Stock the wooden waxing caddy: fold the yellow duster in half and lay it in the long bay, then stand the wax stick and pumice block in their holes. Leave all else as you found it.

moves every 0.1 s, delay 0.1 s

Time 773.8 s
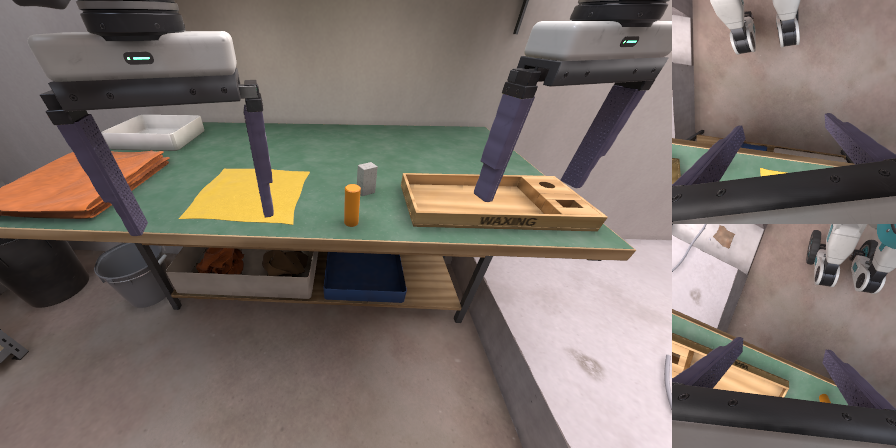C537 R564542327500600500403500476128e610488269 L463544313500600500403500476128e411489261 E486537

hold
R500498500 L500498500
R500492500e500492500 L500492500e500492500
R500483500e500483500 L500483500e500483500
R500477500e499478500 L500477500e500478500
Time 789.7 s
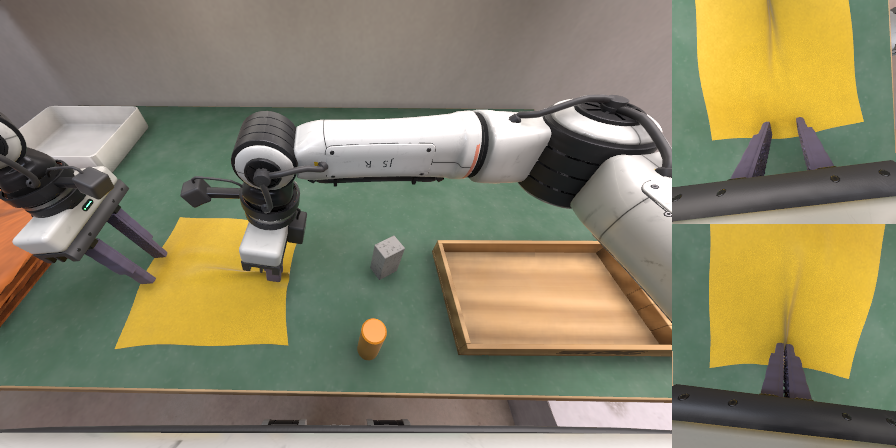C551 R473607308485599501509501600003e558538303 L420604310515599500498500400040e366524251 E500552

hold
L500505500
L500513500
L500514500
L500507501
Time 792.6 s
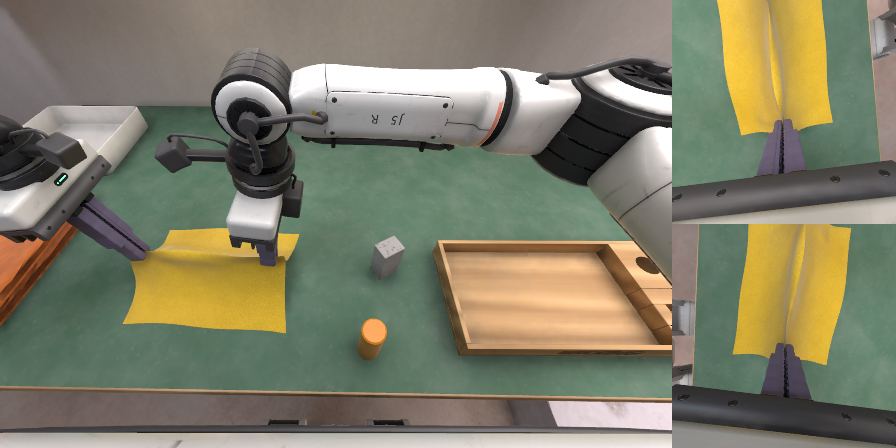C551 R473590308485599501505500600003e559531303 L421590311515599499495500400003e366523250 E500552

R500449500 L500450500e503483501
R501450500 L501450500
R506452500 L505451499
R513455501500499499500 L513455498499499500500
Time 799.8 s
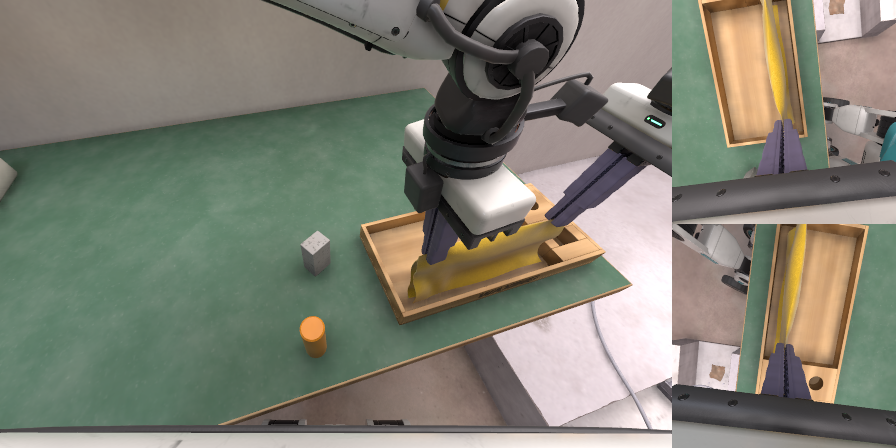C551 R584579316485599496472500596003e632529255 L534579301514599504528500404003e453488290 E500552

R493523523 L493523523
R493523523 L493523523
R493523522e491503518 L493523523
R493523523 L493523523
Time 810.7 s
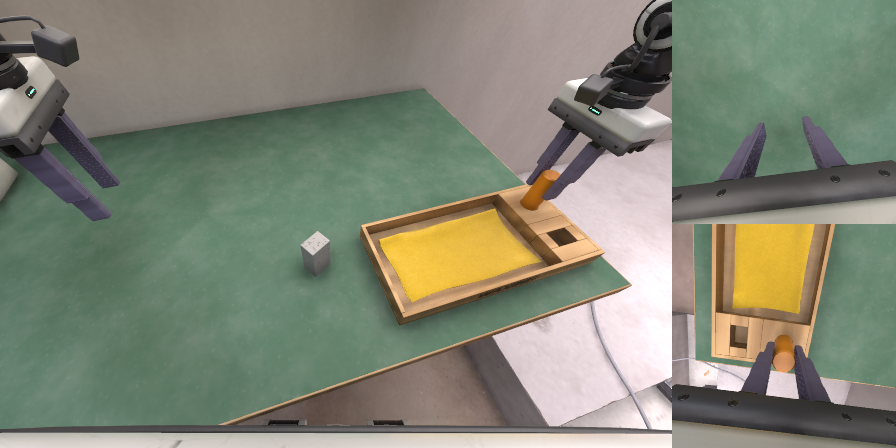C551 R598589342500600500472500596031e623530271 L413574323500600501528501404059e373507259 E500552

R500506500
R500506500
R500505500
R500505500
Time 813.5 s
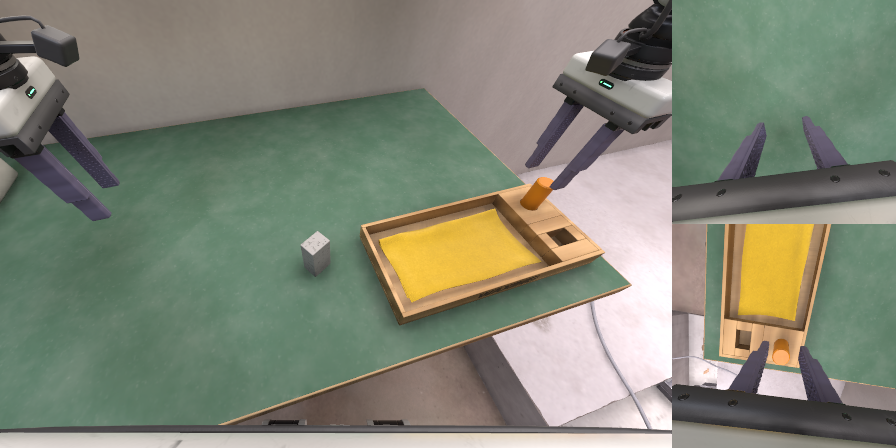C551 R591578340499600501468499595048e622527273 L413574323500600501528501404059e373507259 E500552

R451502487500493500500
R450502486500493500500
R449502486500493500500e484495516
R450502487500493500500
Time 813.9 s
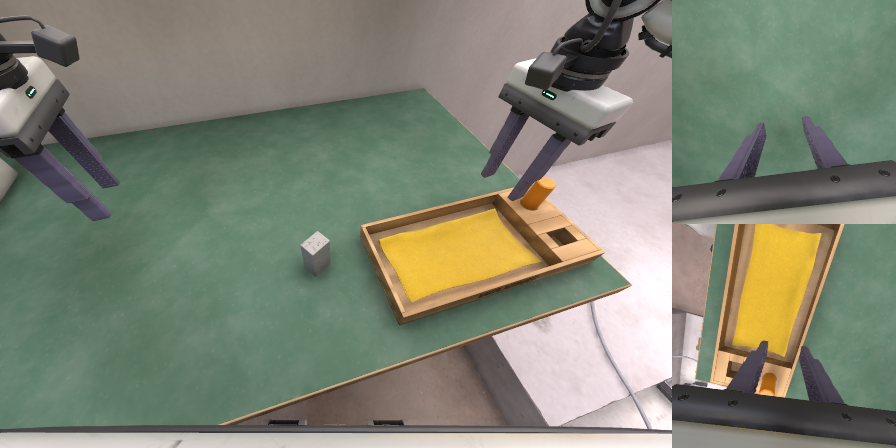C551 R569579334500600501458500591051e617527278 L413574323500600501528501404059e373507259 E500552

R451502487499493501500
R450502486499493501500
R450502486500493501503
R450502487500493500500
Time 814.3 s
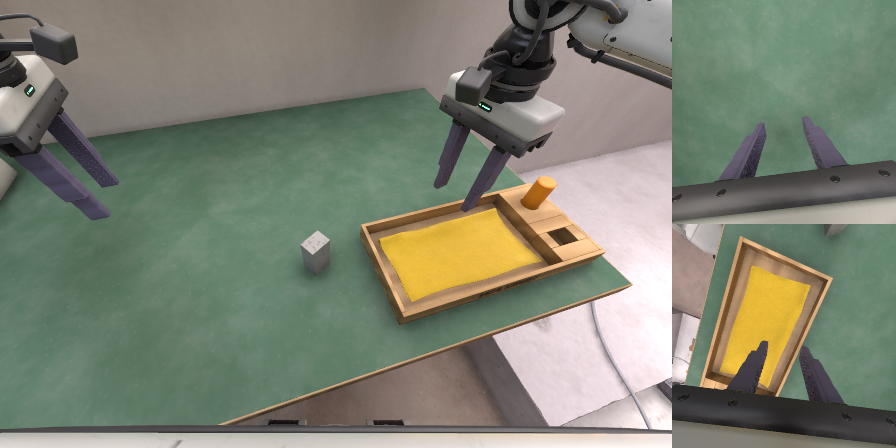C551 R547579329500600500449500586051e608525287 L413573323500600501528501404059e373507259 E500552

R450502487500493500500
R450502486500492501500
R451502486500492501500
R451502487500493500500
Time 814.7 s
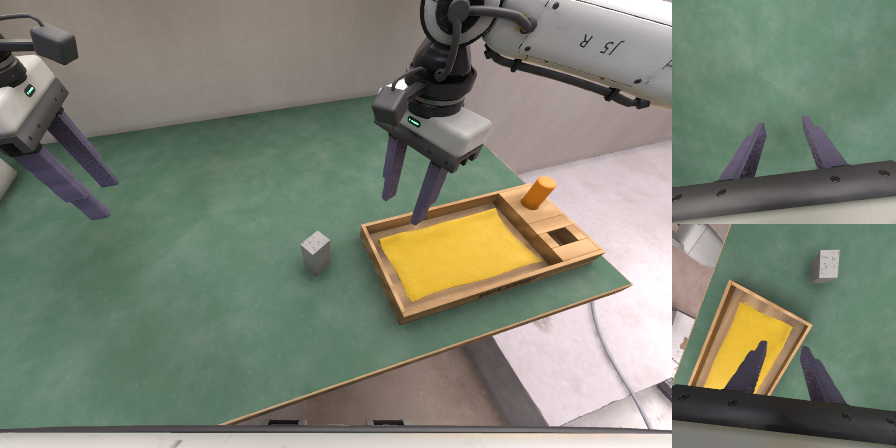C551 R525580323500600500439500580054e594525295 L413573323500600501528501404059e373507259 E500552

R451502487500493500500
R451502487500493501503
R454502487500494501500
R462502490500495501500
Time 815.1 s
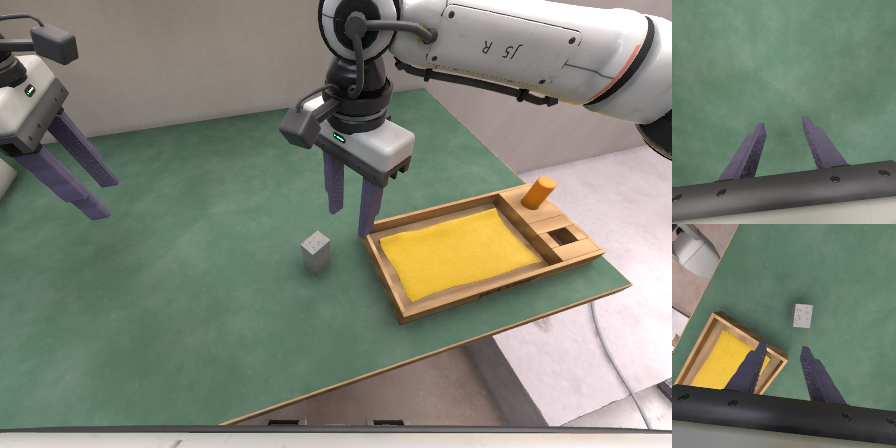C551 R504581317501600500431500573054e576524301 L413573323500600501528501404059e373507259 E500552

R472501493500496501500
R485500496
R495500498500499500500
hold
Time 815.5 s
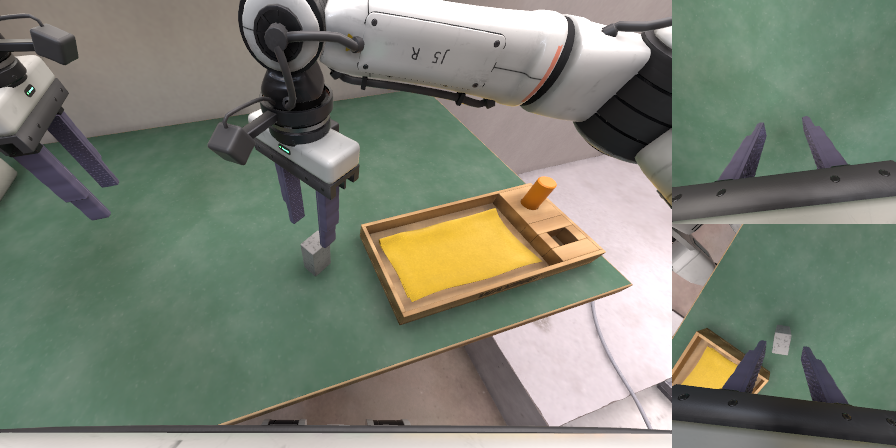C551 R491582314500600500427500568057e565524303 L413573323500600501528501404059e373507259 E500552

hold
hold
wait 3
R501500501
hold
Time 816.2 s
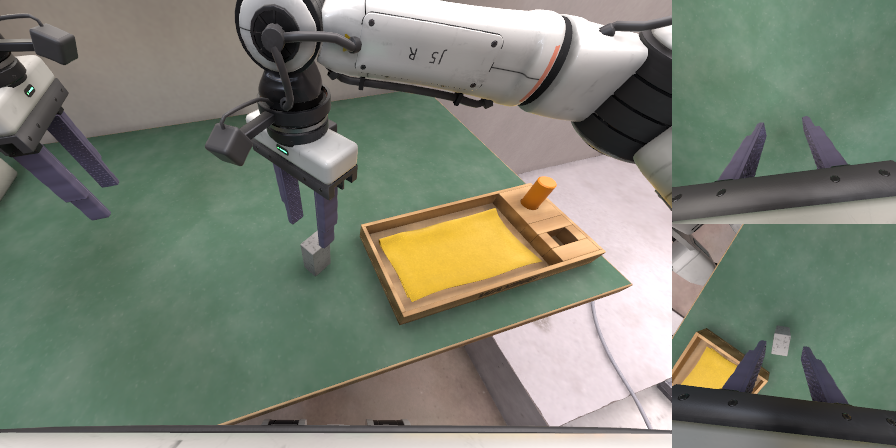C551 R491582314500600500427500568057e564524303 L413573323500600501528501404059e373507259 E500552

R501500500
hold
hold
R501509499
R502519497500501501500
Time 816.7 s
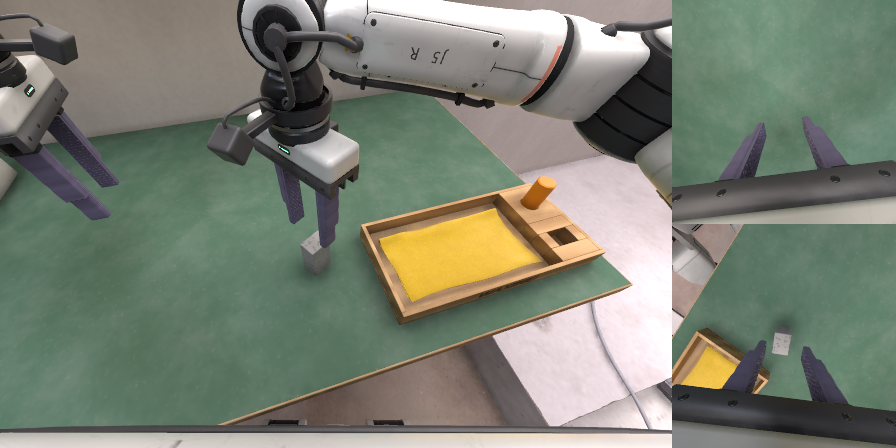C551 R491582314500600500427500568057e565524303 L413573323500600501528501404059e373507259 E500552

R502525497
R500525499500501500500
R500523500
R500519500500500500460
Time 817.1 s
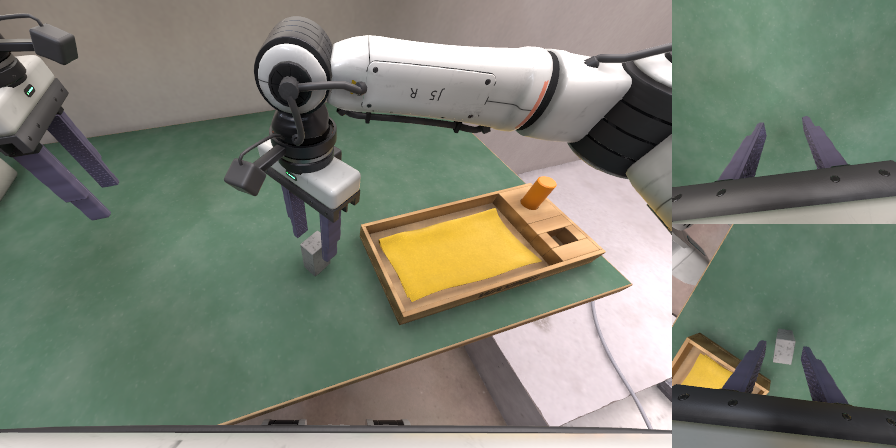C551 R492591313500600500428500569057e566529303 L413573323500600501528501404059e373507259 E500552

R500512500500500500460
R500505500501500500460
R500501500
R500500500500500500460
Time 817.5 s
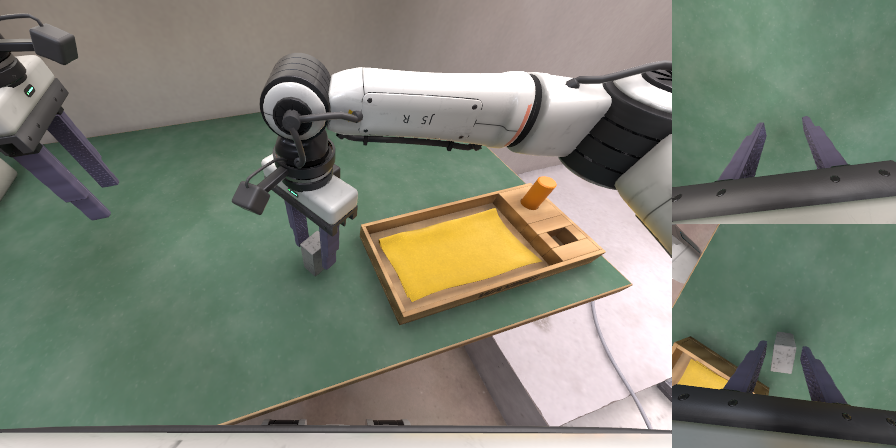C551 R492597313500600500428500569044e566532303 L413573323500600501528501404059e373507259 E500552

R500500500500500500490
R500500500500500500490
R500500500500500500490
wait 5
R500486500
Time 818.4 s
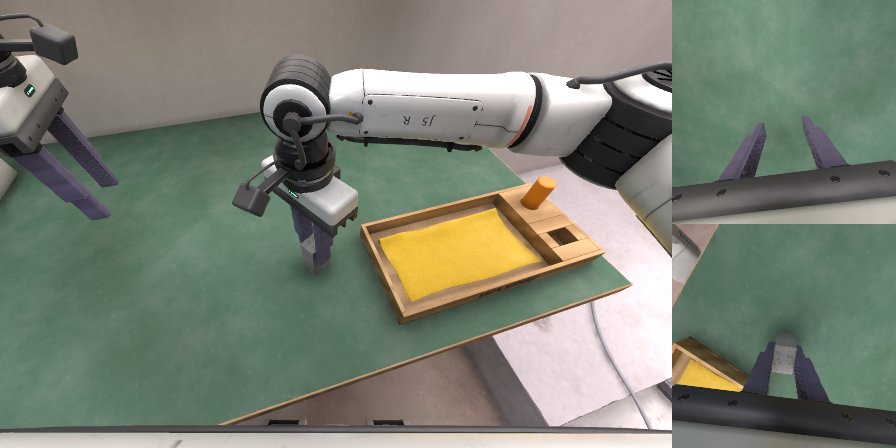C551 R492597313500600500428500569029e566532303 L413573323500600501528501404059e373507259 E500552

R502473500
R511465501500502500500
R524465502499503500500
R538476504499505500500
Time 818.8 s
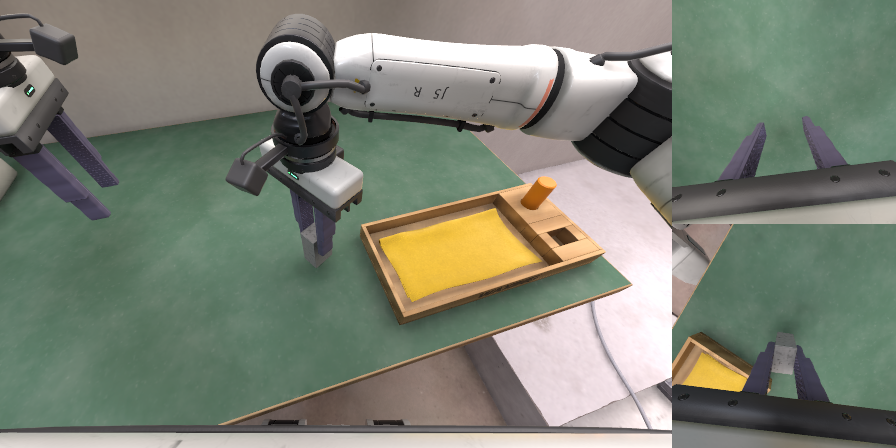C551 R494587313500600501429500570029e568527303 L413573323500600501528501404059e373507259 E500552

R548490504500506500500e545493490
R552498504500507500500
R553500504499507500500
R553500504499507499500
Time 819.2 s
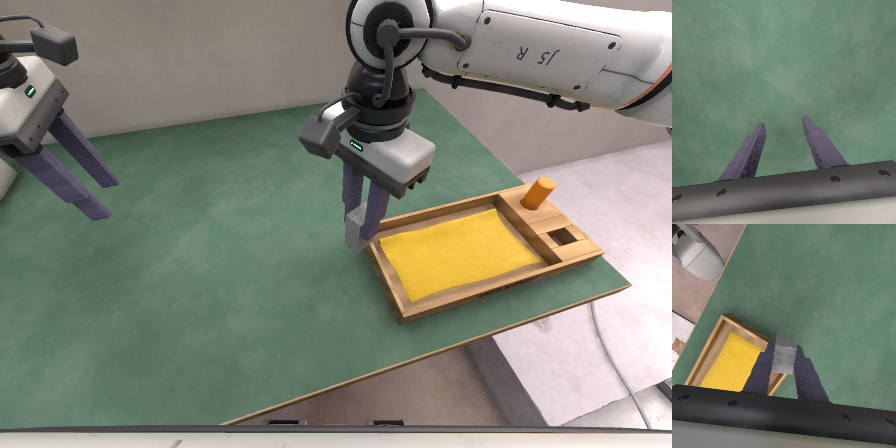C551 R513581315499600501435499576029e586524298 L413574323500600501528501404059e373507259 E500552

R553500505499507499500
R552500505500507499500
R553500505500507499500
R553500505500507499500
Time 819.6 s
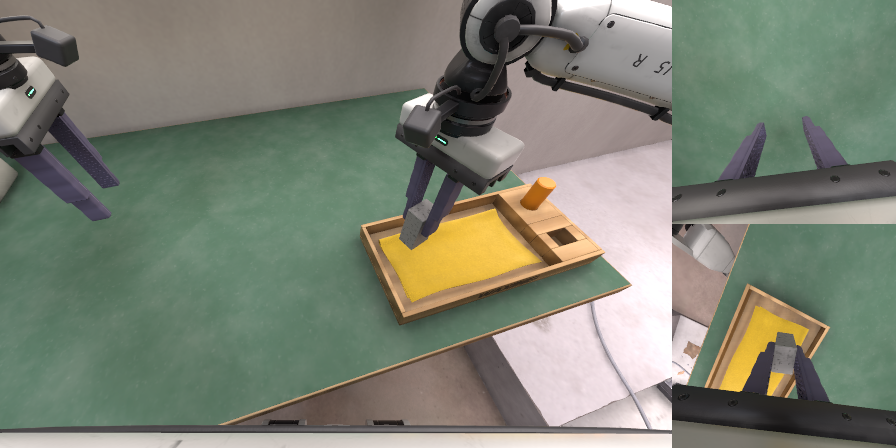C551 R536581317499600500443499582029e605526288 L413574323500600501528501404059e373507259 E500552

R553500504499507500500
R552500504500507500500
R552500505500507499500
R553500505500507499500e522498470
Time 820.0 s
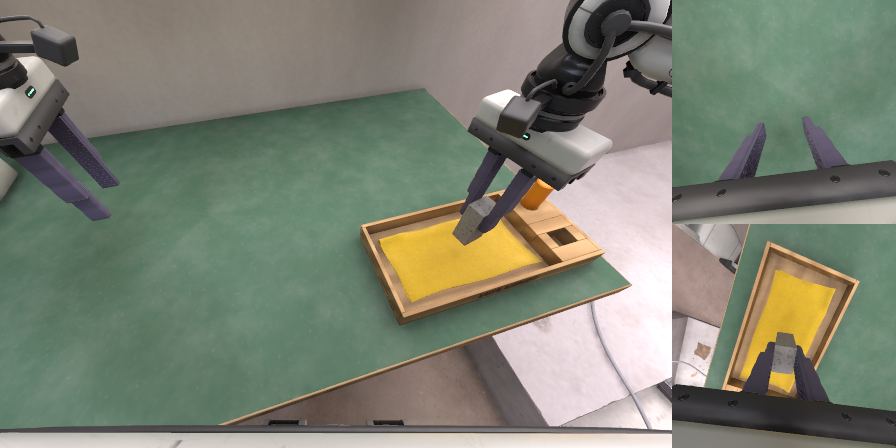C551 R559581318499600500452499588029e620528275 L413574323500600501528501404059e373507259 E500552

R553500505500507499500e519500472
R553500504500507499500e517502472
R553500505500507499500
R552500505500507500500
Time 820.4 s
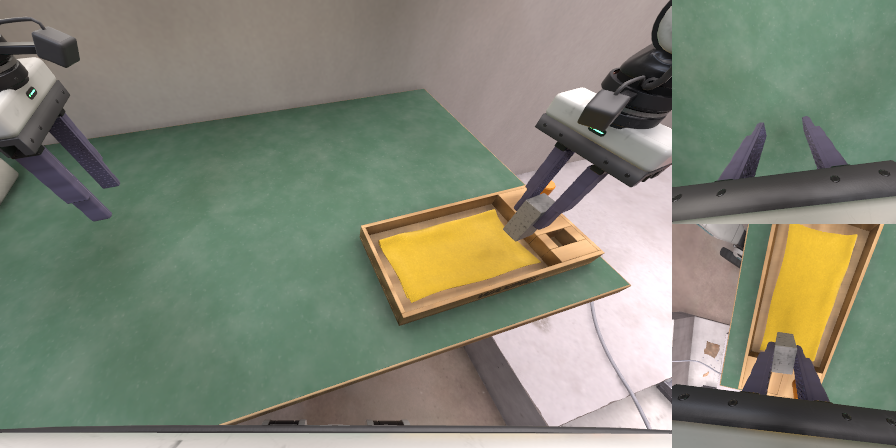C551 R583582320499600500462500592029e628529262 L413574323500600501528501404059e373508259 E500552

R549502504500507500500
R535510503500505499500
R518516502
R506511501
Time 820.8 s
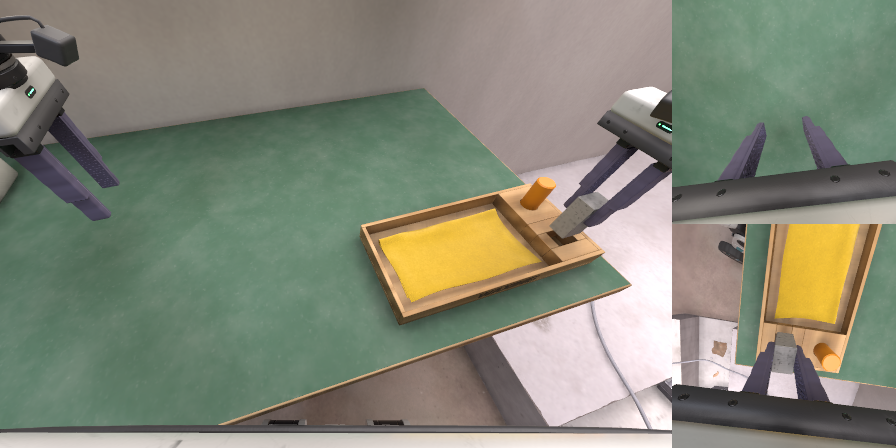C551 R602583322499600500471500596029e632530254 L413574323500600501528501404059e373507259 E500552

hold
R499500500
hold
hold
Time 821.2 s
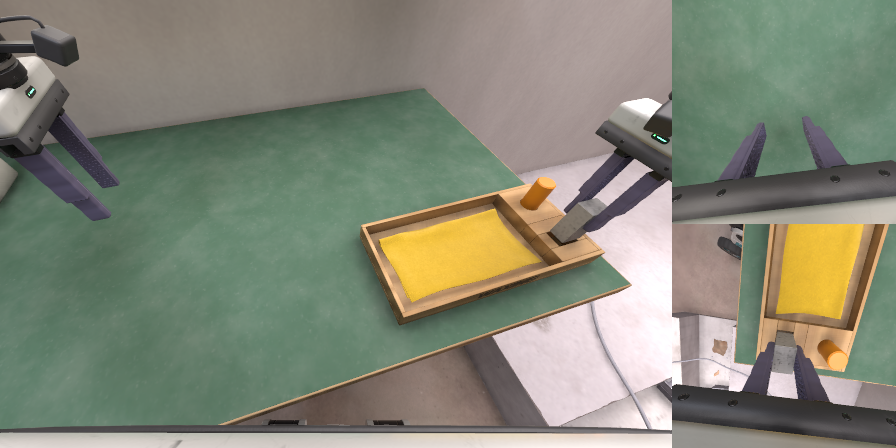C551 R604586322500600500471500596029e633531253 L413574323500600501528501404059e373507259 E500552

hold
R500500500
R500502500500501500500
R500504500
R500505499
R500505500
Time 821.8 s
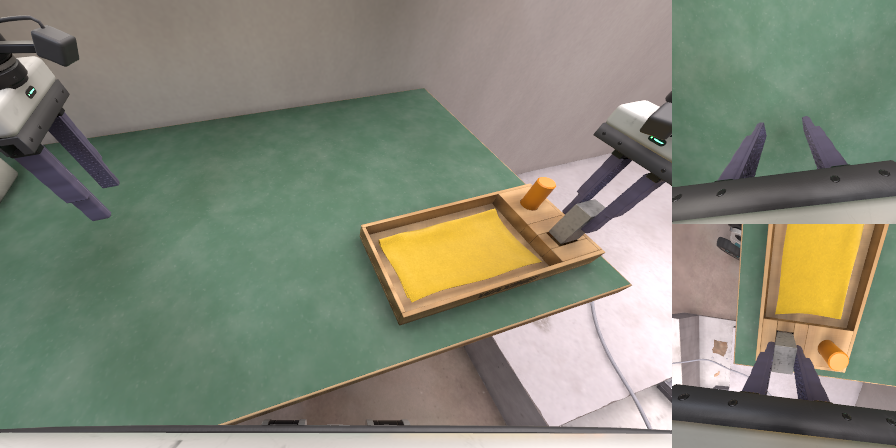C551 R604587322500600500472500596029e633531253 L413574323500600501528501404059e373507259 E500552

R500505500
R500505500
R500506500
R500506500
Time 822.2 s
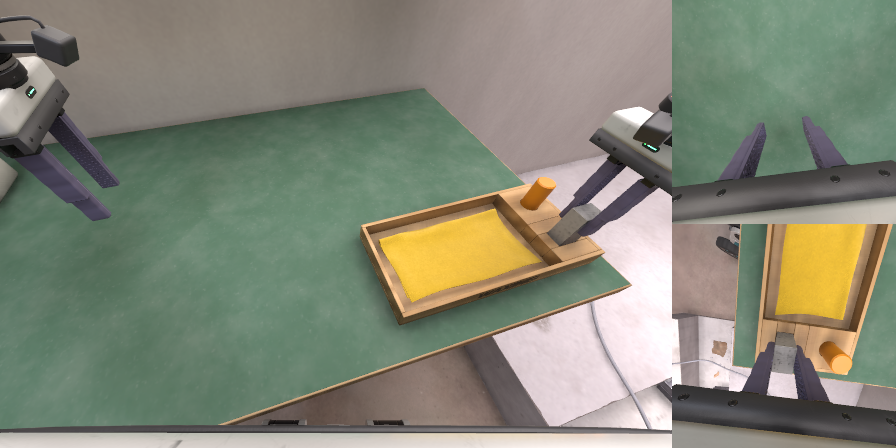C551 R604590322500600500472500596029e633531253 L413574323500600501528501404059e373507259 E500552

R500506500
R500505500
R500505500
R500505500
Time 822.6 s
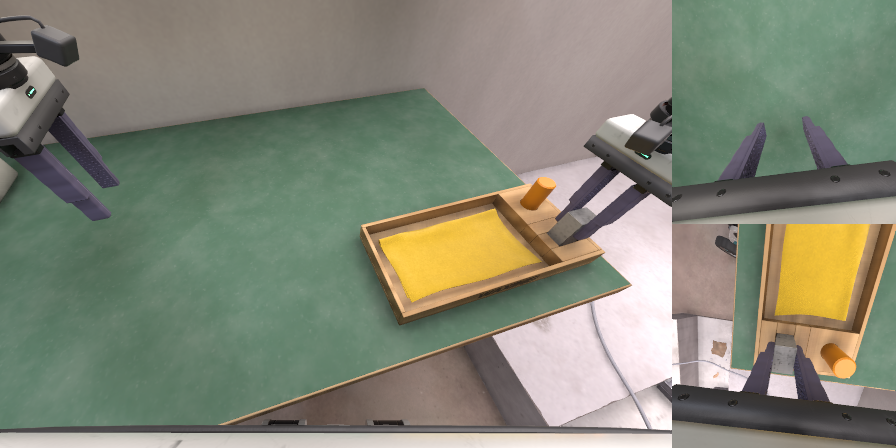C551 R604592322500600500472500596029e633532253 L413574323500600501528501404059e373507259 E500552

R500506500
R500506499
R500505500
R500505500
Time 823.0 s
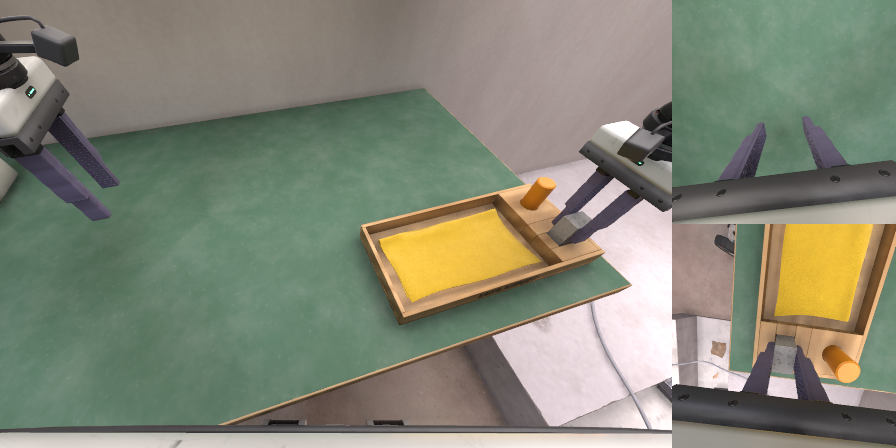C551 R604595322500600500472500596029e633533253 L413574323500600501528501404059e373507259 E500552

R500506500
R500508500
R500500500
hold
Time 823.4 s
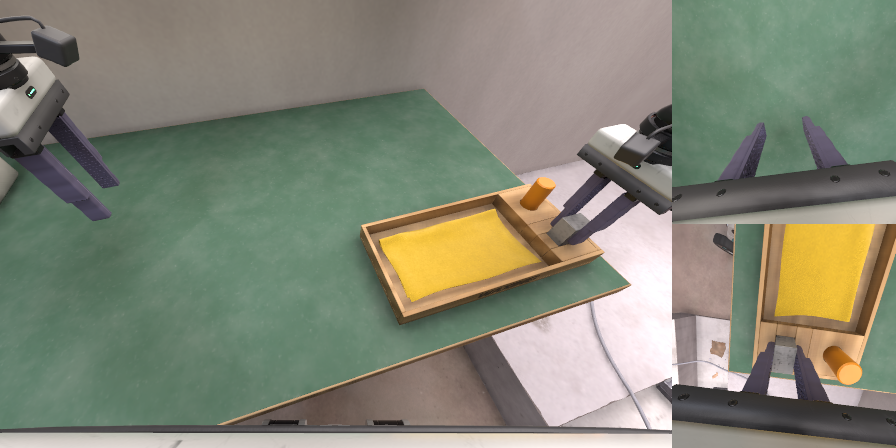C551 R604595322500600500472500596029e633533253 L413574323500600501528501404059e373507259 E500552

hold
R500501500
hold
hold
R500501500500500500517
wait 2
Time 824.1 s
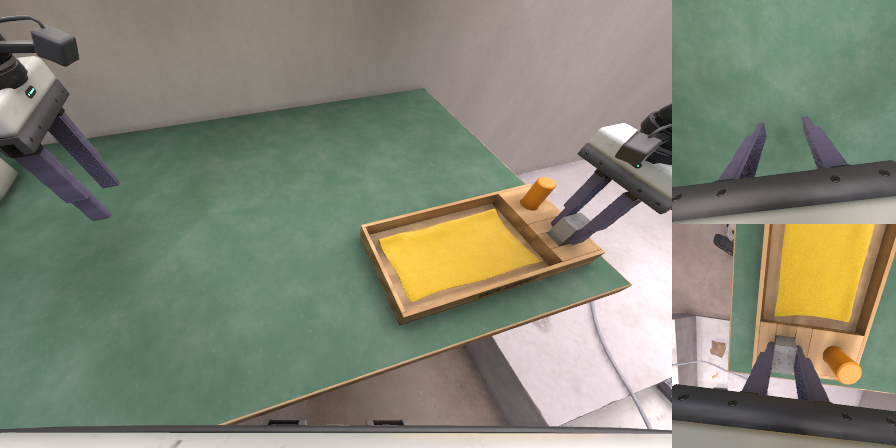C551 R604595322500600500472500596029e633533253 L413574323500600501528501404059e373507259 E500552

hold
hold
hold
R500496500
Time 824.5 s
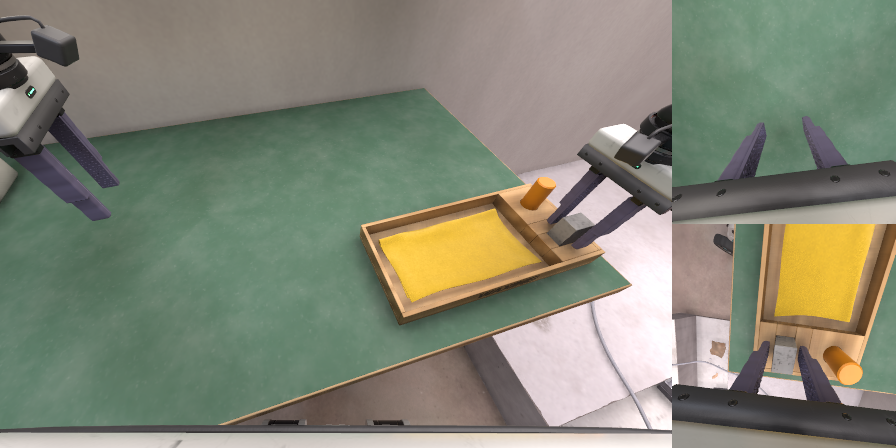C551 R604596322500600500472500596046e633533252 L413574323500600501528501404059e373507259 E500552

R500485500
R499471500500500500503
R498460500
R493455498500500500527
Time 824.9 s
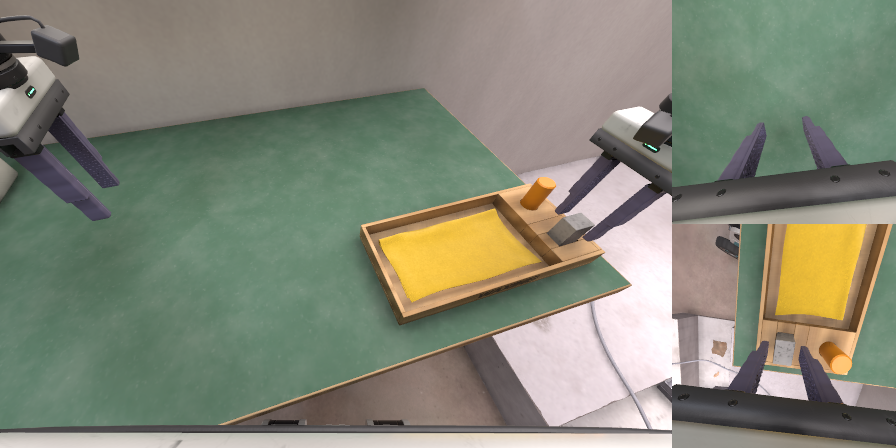C551 R604587322500600500472500596049e633532253 L413574323500600501528501404059e373507259 E500552

R479458493
R468465490499500500520
R470475490
R478483493
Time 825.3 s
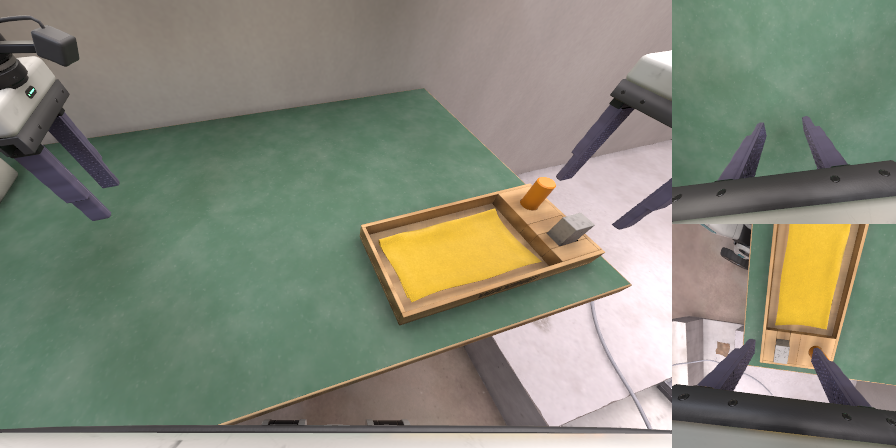C551 R594570319500600500472500596090e631528257 L413574323500600501528501404059e373507259 E500552

R488492496
R496498499500500500500
R500500500
hold
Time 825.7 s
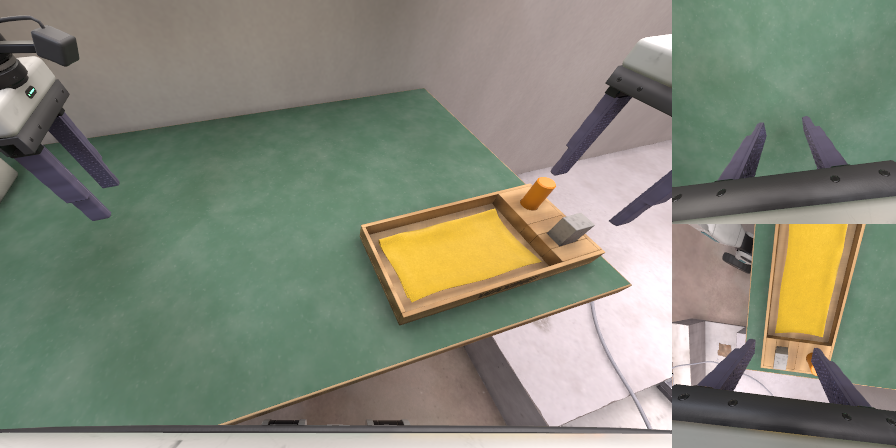C551 R590567317500600500472500596090e630526260 L413574323500600501528501404059e373507259 E500552

hold
hold
hold
hold
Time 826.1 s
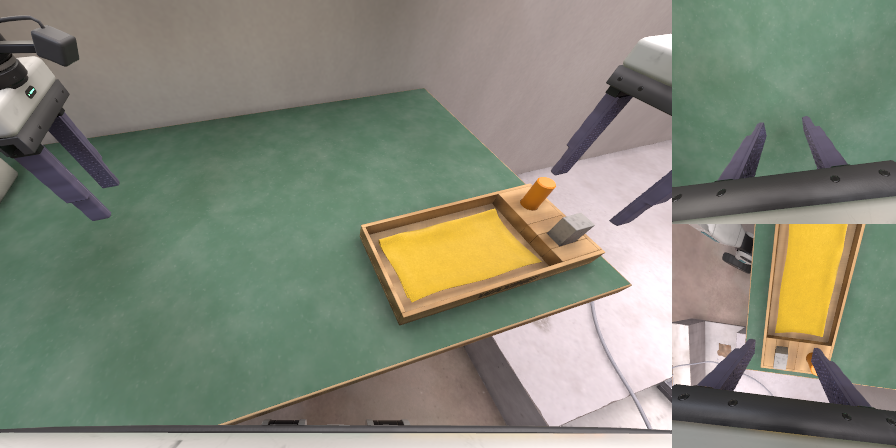C551 R590567317500600500472500596090e630526260 L413574323500600501528501404059e373507259 E500552

hold
hold
